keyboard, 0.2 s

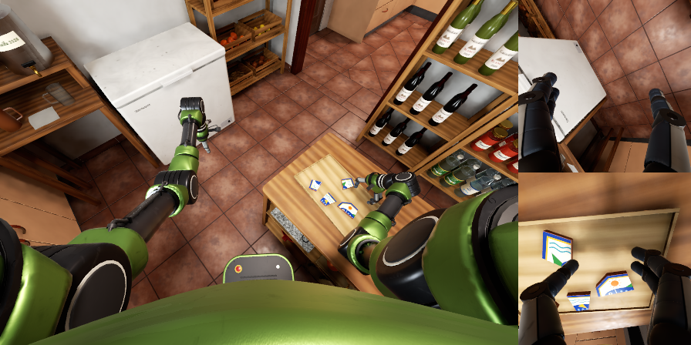R 505 886 357, 0 100 -1, 56 -1 -83, 75, tips 0 -47 145, 12 45 147, -12 46 147. L -255 773 615, -2 88 48, 4 48 -88, 126, tips 0 75 145, 12 -74 147, -12 -74 147. Base. Camera 952, 0 88 47, 100 0 0

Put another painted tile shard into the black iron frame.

R> a18 f9 w33 e7 j1
